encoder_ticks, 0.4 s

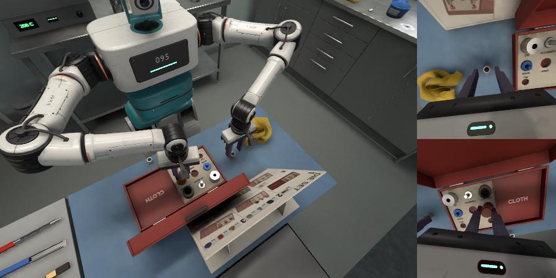R joints 100 31 -108 108 -86 76 -81, 413 -110 98, 0 -1 -100, -40 -92 1, 28. L joints 102 33 -118 108 -87 66 -111, 422 140 56, 0 0 -100, -5 -100 0, 49. Torso joints 365. Base. Camera 697 -199 783, -45 32 -83, 56 83 2
3185,2401,822,3282,1074,2911,1126,28,3206,2422,700,3274,1059,2802,782,49,365,0,0,2048

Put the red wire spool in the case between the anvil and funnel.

3153,2294,813,3244,1053,2878,1199,0,3205,2422,700,3274,1058,2800,782,49,366,0,0,2048
